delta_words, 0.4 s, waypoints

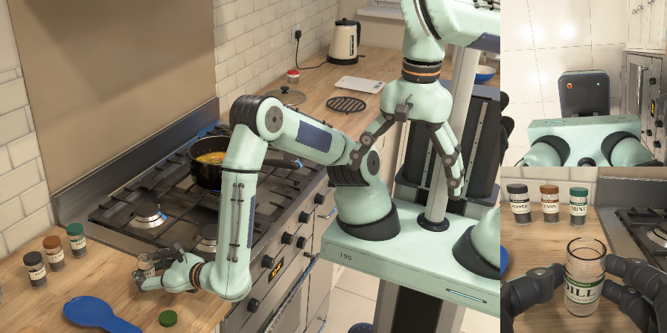R -257 858 1011, -78 34 53, 56 0 83, 35, tips 0 -29 176, 15 28 178, -15 29 178. L 273 458 800, 0 100 0, -87 0 49, 152, tips 0 92 177, 15 -91 178, -15 -91 178. Camera 911, 0 49 87, 100 0 0

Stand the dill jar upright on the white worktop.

R right 0 open 1t500499500i500501500m500501500 L left 16 down 17 away 9 tipnear 2 cw 4 tipleft 4 close 10t500490500i500510500m500510500
